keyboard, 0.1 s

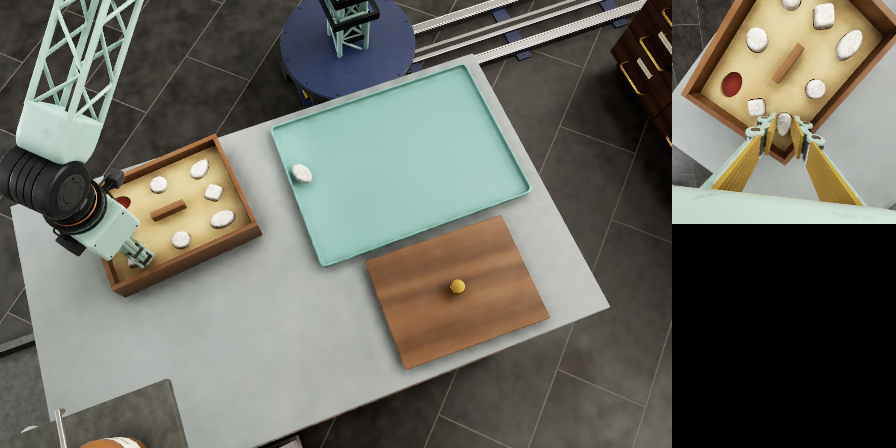R -404 1015 298, 0 100 0, 83 0 -56, 29. Camera 1083, -2 94 33, 100 2 0

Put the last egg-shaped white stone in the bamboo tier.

> z15
